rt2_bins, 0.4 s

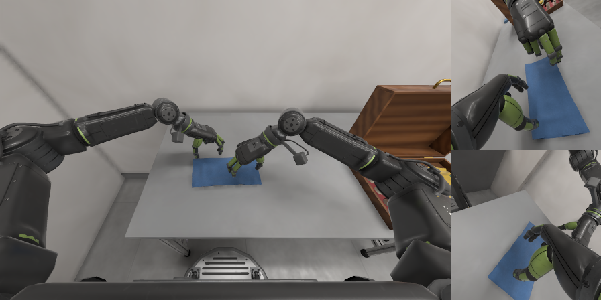R 397 -72 85, 7 4 -100, -24 97 2, 74, tips 15 3 124, 24 91 125, 7 91 125, -10 40 66, -21 39 59. L 477 65 84, -7 -2 -100, -31 95 1, 73, tips 15 -3 124, 24 -91 126, 7 -91 125, -10 -41 66, -21 -39 59. Base. Head 0 49. Camera 101 0 531, 66 0 -75, 0 -100 0

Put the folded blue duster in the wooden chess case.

0 131 162 111 129 127 100 51 128 127 128 128 128 128 128 128 128 128 128 128 128 128 128 140 97 111 128 128 90 52 128 129 128 128 127 128 128 127 128 128 128 128 128 128 128 128 128 128 128 128
